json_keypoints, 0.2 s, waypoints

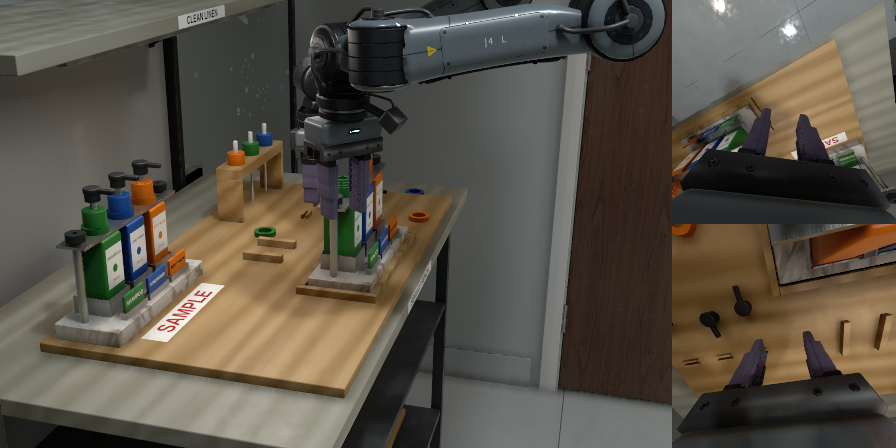R 428 -110 88, 0 0 -100, -2 100 0, 52. L 260 272 200, 0 0 -100, 62 79 0, 37. Base. Camera -68 1346 580, 28 -90 -34, -95 -30 0
{"right": {"points": [428.0, -110.5, 207.8, 428.2, -146.3, 87.7, 427.1, -73.9, 87.9]}, "left": {"points": [260.6, 271.8, 320.5, 277.8, 294.2, 200.4, 242.7, 249.4, 200.5]}, "base": [0.0, 0.0, 0.000]}

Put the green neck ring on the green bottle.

{"right": {"points": [430.0, -108.9, 208.5, 430.3, -144.7, 88.3, 429.1, -72.3, 88.6]}, "left": {"points": [262.4, 272.8, 321.0, 279.6, 295.2, 201.0, 244.5, 250.4, 201.1]}, "base": [37.4, 27.6, 0.000]}
